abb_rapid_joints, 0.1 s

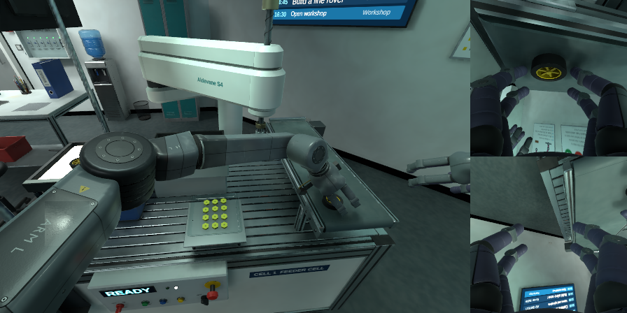R joints 47 128 -58 112 -74 40 98, 509 -618 147, 59 -18 -79, 28 96 0, 87, tips 22 -54 176, 22 53 176, -22 53 176, -22 -53 176. L joints 94 -7 -106 62 -65 41 69, 573 -397 33, 9 -61 -79, 99 16 0, 77, tips 22 48 176, 22 -48 176, -22 -48 176, -22 48 176. Torso joints 667. Camera 138 -8 526, 82 -7 -57, -9 -100 0
T_ROB_R: MoveAbsJ [47.3,127.8,-57.9,112.0,-73.6,39.9,98.4], vmax, fine, tool0;
T_ROB_R: g_MoveTo 87.4;
T_ROB_R: Set_thumb [22.1,-53.8,176.0];
T_ROB_R: Set_index [22.1,52.8,176.2];
T_ROB_R: Set_middle [-22.1,53.1,176.0];
T_ROB_R: Set_ring [-22.1,-53.5,176.1];
T_ROB_L: MoveAbsJ [94.3,-6.7,-106.4,62.0,-64.5,40.8,68.5], vmax, fine, tool0;
T_ROB_L: g_MoveTo 76.6;
T_ROB_L: Set_thumb [22.1,47.8,176.1];
T_ROB_L: Set_index [22.1,-48.0,176.1];
T_ROB_L: Set_middle [-22.1,-48.1,175.9];
T_ROB_L: Set_ring [-22.1,48.2,175.9];
Set_torso [666.7];

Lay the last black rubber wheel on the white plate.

T_ROB_R: g_MoveTo 87.5;
T_ROB_R: Set_thumb [22.1,-54.0,176.0];
T_ROB_R: Set_index [22.1,53.1,176.2];
T_ROB_R: Set_middle [-22.1,53.4,176.0];
T_ROB_R: Set_ring [-22.1,-53.8,176.1];
T_ROB_L: g_MoveTo 45.8;
T_ROB_L: Set_thumb [22.1,35.3,176.1];
T_ROB_L: Set_index [22.1,-35.7,176.1];
T_ROB_L: Set_middle [-22.1,-35.8,175.9];
T_ROB_L: Set_ring [-22.1,35.9,175.9];
